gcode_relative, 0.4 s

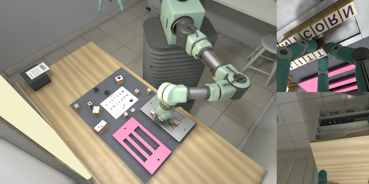R 423 -158 236, 0 0 -100, 0 100 0, 142, tips 0 -82 147, 71 41 147, -71 41 147. L 221 579 55, 1 -2 -100, -62 78 -2, 17, tips 0 14 146, 17 -9 147, -15 -8 147. Base. Camera 383 967 882, -6 -57 -82, -99 13 -1

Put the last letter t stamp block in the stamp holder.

T2 G91 G1 X0.0 Y0.4 Z11.5 A0.0 B0.0 C0.0 S30.5
T2 M100 (thumb) 0.0 6.9 0.0
T2 M100 (index) 4.8 -2.6 0.4
T2 M100 (middle) -4.4 -2.8 0.3
